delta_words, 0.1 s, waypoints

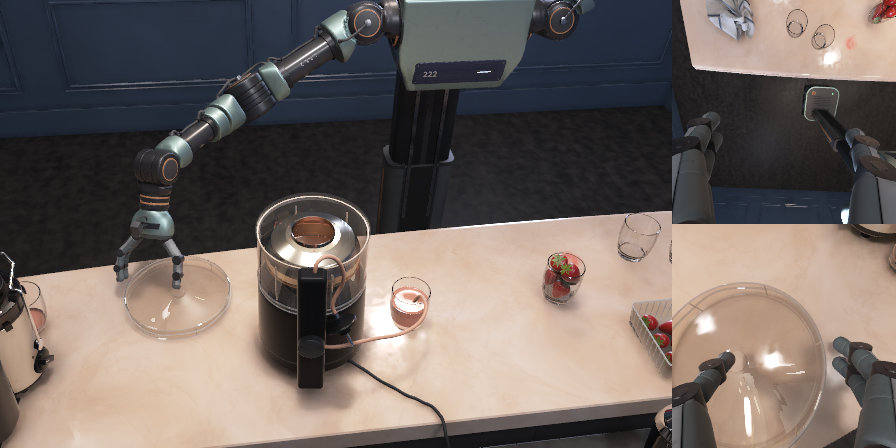R -356 1065 1064, -8 86 -51, -98 3 20, 103, tips 0 -61 146, 12 59 147, -12 60 147. L 854 602 1450, 0 100 0, -99 0 -15, 126, tips 0 75 145, 12 -74 147, -12 -74 147. Camera 1119, 2 65 76, 100 -4 0

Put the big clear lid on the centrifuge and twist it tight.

R down 10 tipaway 0t500500500i500501500m500500500 L right 0 tipaway 0
